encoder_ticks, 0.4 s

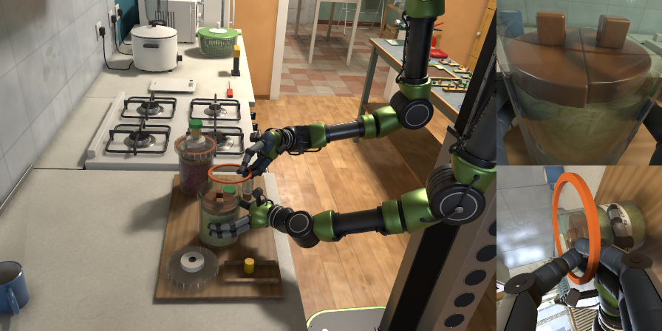R joints 4 -17 94 126 -51 57, 521 -98 169, 74 56 -38, -31 -23 -92, 0, tips 0 -5 145, 12 5 146, -12 5 146. L joints -22 0 65 117 -33 -30, 596 -15 82, 97 -19 -16, -19 -98 -1, 97, tips 0 58 144, 12 -56 147, -12 -56 147. Torso joints 798. Base. Camera 669 843 774, -14 -84 -53, -99 13 6
2095,1857,3122,3477,1472,2692,0,0,-5,145,12,5,146,-12,5,146,1800,2052,2788,3376,1670,1711,97,0,58,144,12,-56,147,-12,-56,147,798,0,0,2048

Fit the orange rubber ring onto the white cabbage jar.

2092,1856,3123,3479,1475,2690,0,0,-4,144,12,3,145,-12,3,145,1800,2052,2788,3381,1668,1709,102,0,62,144,12,-59,147,-12,-60,147,798,0,0,2048
